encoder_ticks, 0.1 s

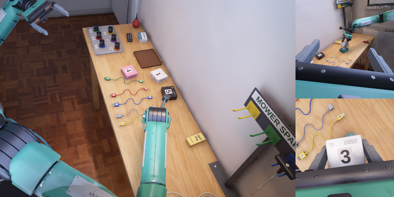R joints 0 72 -4 111 -114 62 10, 551 -492 87, 51 11 -85, 22 -98 1, 75. L joints 49 17 -21 97 -70 76 -58, 584 20 376, -14 -99 -7, -95 15 -28, 110. Torso joints 619. Camera -81 -633 967, 63 20 -75, 43 -90 12
2047,2869,2004,3316,751,2750,2164,75,2608,2245,1807,3154,1246,2912,1390,110,619

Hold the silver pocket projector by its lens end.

1917,2914,2090,3358,825,2695,2071,55,2608,2246,1807,3154,1246,2912,1390,110,618
